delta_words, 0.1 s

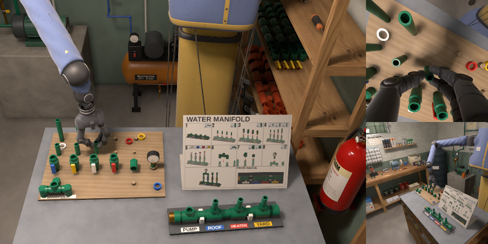R -304 1197 1152, 5 100 2, 90 -5 42, 6, tips 0 -14 175, 15 14 177, -15 15 177. Base. Camera 2092, 3 68 73, 100 -5 0

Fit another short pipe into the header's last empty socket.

R up 16 near 1 tipaway 0 close 6t500510496i500492497m500490497 B500500500
